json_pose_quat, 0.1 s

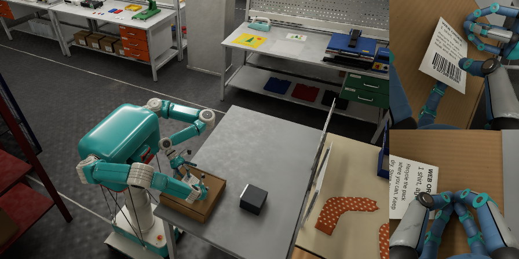R 487 29 881, -1 67 -74, 72 -50 -47, 4, tips 0 -9 123, 9 0 124, 0 8 123, -8 0 123. L 374 48 923, 69 -19 -70, 71 -1 70, 20, tips 0 17 123, 96 0 108, 0 -16 123, -95 0 110. Base. Camera 892 -790 2131, -36 66 -66, 89 46 -3
{"right": {"position": [0.487, 0.029, 0.881], "rotation": [0.334, -0.857, -0.369, -0.136], "gripper": 0.004, "thumb": [0.000, -0.009, 0.123], "index": [0.009, 0.000, 0.124], "middle": [0.000, 0.008, 0.123], "ring": [-0.008, 0.000, 0.123]}, "left": {"position": [0.374, 0.048, 0.923], "rotation": [0.328, 0.680, 0.622, 0.206], "gripper": 0.020, "thumb": [0.000, 0.017, 0.123], "index": [0.096, 0.000, 0.108], "middle": [0.000, -0.016, 0.123], "ring": [-0.095, 0.000, 0.110]}, "base": [0.000, 0.000, 0.000]}

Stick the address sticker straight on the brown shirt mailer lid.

{"right": {"position": [0.487, 0.029, 0.880], "rotation": [0.333, -0.857, -0.369, -0.135], "gripper": 0.006, "thumb": [0.000, -0.008, 0.123], "middle": [0.000, 0.011, 0.124], "ring": [-0.009, 0.000, 0.125]}, "left": {"position": [0.374, 0.048, 0.922], "gripper": 0.021, "middle": [0.000, -0.017, 0.123], "ring": [-0.097, 0.000, 0.108]}}
